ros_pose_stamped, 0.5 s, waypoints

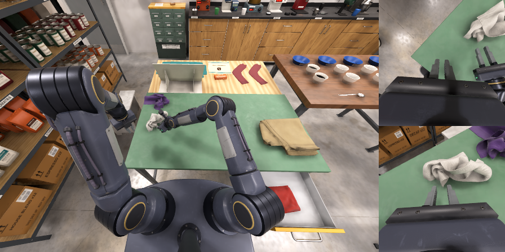R 564 212 849, 35 62 -70, 87 -50 0, 26. L 442 335 982, 0 -1 -100, 66 -75 0, 12. Base. Head 0 55. Camera 46 2 1590, 57 0 -82, 0 -100 0
right_pose: {position: {x: 0.5638, y: 0.2124, z: 0.8494}, orientation: {x: -0.799, y: -0.462, z: -0.333, w: 0.194}}
right_gripper: {position: 0.0256}
left_pose: {position: {x: 0.4419, y: 0.3353, z: 0.9816}, orientation: {x: 0.936, y: 0.353, z: -0.001, w: 0.002}}
left_gripper: {position: 0.0123}
base: {forward: 0.0000, left: 0.0000, turn_left: 0.000}
head: {pan: 0.000, tilt: 0.960}

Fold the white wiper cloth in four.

right_pose: {position: {x: 0.5669, y: 0.2176, z: 0.8354}, orientation: {x: -0.794, y: -0.461, z: -0.343, w: 0.197}}
right_gripper: {position: 0.0196}
left_pose: {position: {x: 0.4419, y: 0.3352, z: 0.9817}, orientation: {x: 0.936, y: 0.353, z: -0.002, w: 0.002}}
